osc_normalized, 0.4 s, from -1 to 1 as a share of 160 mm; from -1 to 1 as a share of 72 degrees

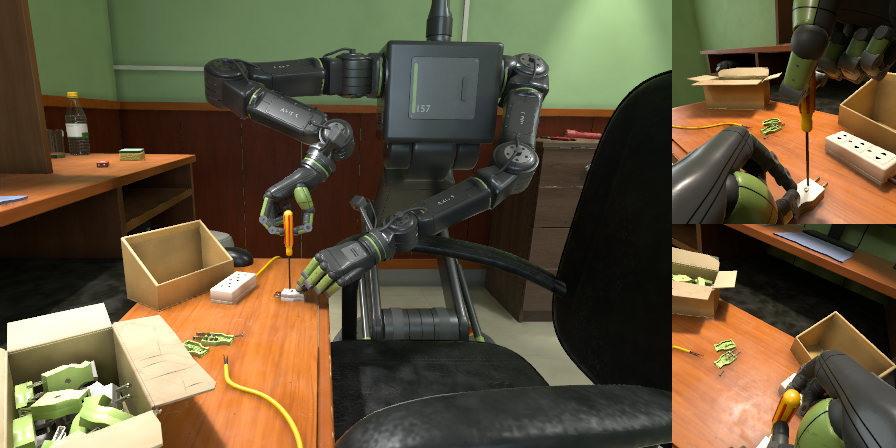R 401 -362 127, 34 2 -94, 15 -99 3, 7, tips 17 28 107, 19 55 108, 7 45 64, -10 43 57, -22 41 52. L 404 -331 27, -14 -67 -73, -80 51 -31, 0, tips 18 -38 120, 19 -49 124, 6 -45 63, -10 -43 56, -22 -42 51. Camera 1155 -299 342, -97 4 -24, 4 100 1

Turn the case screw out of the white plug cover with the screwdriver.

[0.000, 0.018, 0.010, 0.000, 0.000, 0.000, 1.00, 0.000, 0.000, 0.000, 0.000, 0.000, 0.000, 0.000, 0.000, 0.000, 0.000, 0.000, 0.000, 0.000, 0.000, 0.000, 0.000, 0.000, 0.000, 0.000, 0.000, 0.000, 1.00, 0.000, 0.000, 0.000, 0.000, 0.000, 0.000, 0.000, 0.000, 0.000, 0.000, 0.000, 0.000, 0.000, 0.000, 0.000]
